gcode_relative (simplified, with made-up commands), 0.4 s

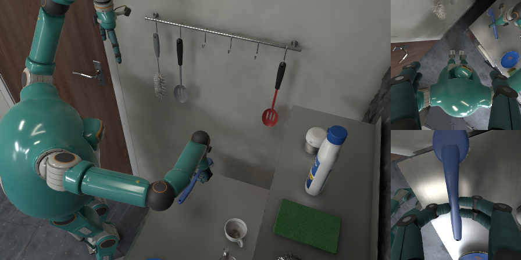R 491 -256 102, -5 0 -100, 54 -84 -2, 12, tips 0 -17 130, 12 11 130, -12 13 130. L 301 43 615, 0 0 -100, 0 -100 0, 126, tips 0 75 145, 12 -74 147, -12 -74 147. Camera 130 -1016 1336, 28 61 -74, 91 -42 0

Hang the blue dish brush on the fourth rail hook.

T1 G91 G1 X8.0 Y8.0 Z51.1 A2.8 B0.0 C-20.5 S0.0
